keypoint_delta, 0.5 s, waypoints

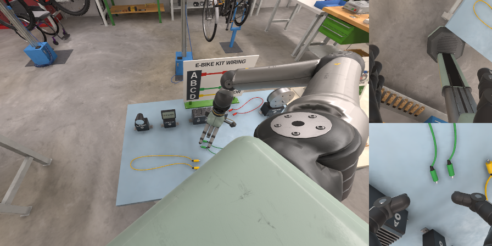R 146 652 419, -8 100 -5, -45 -8 -89, 51, tips 0 -35 131, 23 102 129, 0 34 133, -23 102 129. L -401 246 28, 0 100 0, 78 0 62, 126, tips 0 76 145, 23 -74 147, 0 -74 147, -23 -74 147. Base. Head -38 54. Camera 763, 0 81 59, 100 0 0

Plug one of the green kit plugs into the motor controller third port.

R483508499501497505522504505t500500500i500500500m500500500r500500500 L500500500 B500500500
